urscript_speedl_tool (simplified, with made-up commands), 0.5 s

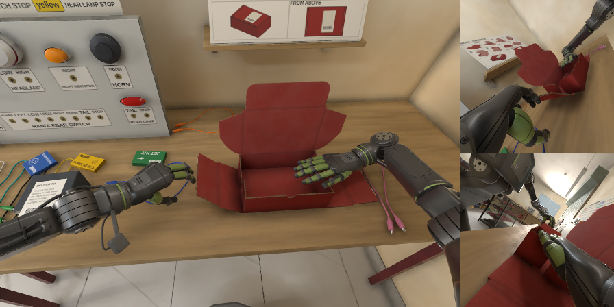R 263 541 358, -50 83 -23, -82 -54 -18, 27, tips 52 105 75, 27 141 100, 5 153 101, -18 145 98, -40 122 87. L -124 470 310, 42 83 37, -62 56 -55, 55, tips 15 -12 124, 24 -81 125, 6 -82 126, -10 -40 66, -21 -39 59. Base. Camera 546, 0 73 68, 100 0 0

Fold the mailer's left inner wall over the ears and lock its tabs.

right: speedl(in_tool([0.001, 0.001, -0.002, 0.00, 0.00, 0.00]), a=5)
right: rq_move(171)
right: set_thumb([0.002, 0.000, -0.002])
right: set_index([-0.001, 0.000, 0.000])
right: set_middle([0.000, 0.000, 0.000])
right: set_ring([0.000, 0.000, 0.000])
right: set_little([0.000, 0.004, -0.008])
left: speedl(in_tool([0.020, -0.010, 0.079, 0.27, 0.22, 0.27]), a=5)
left: rq_move(145)
left: set_thumb([0.000, 0.004, 0.000])
left: set_index([0.000, 0.003, 0.001])
left: set_middle([0.000, 0.001, 0.001])
left: set_ring([0.000, 0.000, 0.003])
left: set_little([-0.001, 0.000, 0.003])
set_base([0.000, 0.000, 0.000])
